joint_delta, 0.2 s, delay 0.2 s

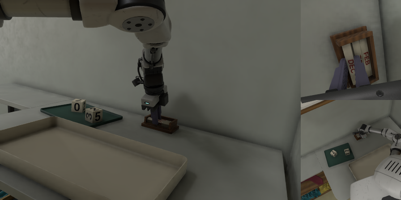R joints 47 99 -112 88 -92 49 -56, 881 -51 36, 37 6 -93, 91 16 37, 14. Torso joints 604. Base. Camera 203 -515 299, 78 58 -23, 61 -79 10

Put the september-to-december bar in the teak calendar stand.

R503500497507495497506515 B500500500
